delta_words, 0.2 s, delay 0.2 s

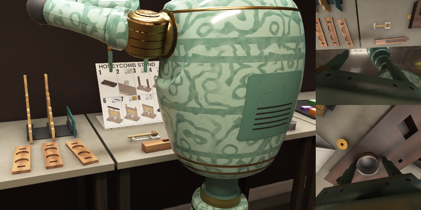R 271 453 1448, 0 100 0, 99 0 -12, 77. L -101 188 1109, 0 100 1, 99 0 13, 110. Base. Camera 509, 1 28 96, 100 -2 0

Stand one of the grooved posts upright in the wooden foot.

R right 22 up 58 near 25 tipnear 1 ccw 4 L right 0
